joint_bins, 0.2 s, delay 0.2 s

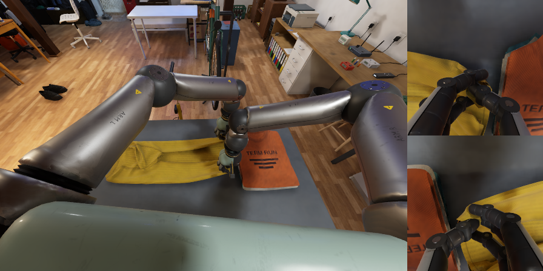R joints 88 23 -111 116 -71 -11 85, 395 -83 105, 0 0 -100, -11 99 0, 0, tips 0 -2 141, 23 0 143, 0 14 147, -23 -2 143. L joints 90 -9 -117 58 -66 13 -105, 575 -65 109, 1 0 -100, 9 -100 0, 0, tips 0 -2 142, 23 9 142, 0 -19 146, -23 -1 144. Torso joints 799. Base. Head 5 55. Camera 128 5 734, 57 5 -82, 9 -100 0

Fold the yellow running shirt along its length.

130 128 127 129 128 130 129 0 128 128 128 128 128 128 128 128 128 128 128 128 129 128 129 129 127 128 128 0 128 128 128 128 128 128 128 128 128 128 128 128 126 128 128 128 128 128
